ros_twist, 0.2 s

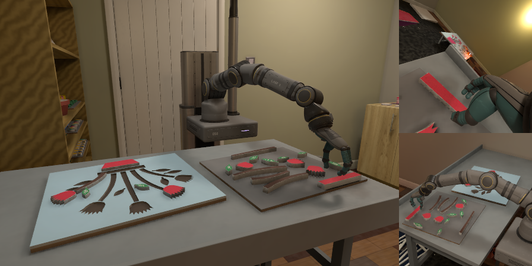R 713 99 56, -1 0 -100, 100 2 -1, 39, tips 13 13 105, 18 65 105, 4 65 105. Base. Camera 1215 -472 329, -92 31 -24, 33 95 -2

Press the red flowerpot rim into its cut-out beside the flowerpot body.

twist: {linear: {x: 0.006, y: 0.037, z: -0.024}, angular: {x: -0.03, y: 0.01, z: 0.09}}
gripper: {position: 0.039}
thumb: {thumb_x: 0.000, thumb_y: 0.000, thumb_z: 0.000}
index: {index_x: 0.000, index_y: 0.000, index_z: 0.000}
middle: {middle_x: 0.000, middle_y: 0.000, middle_z: 0.000}
cmd_vel: {linear: {x: 0.000, y: 0.000}, angular: {z: 0.00}}
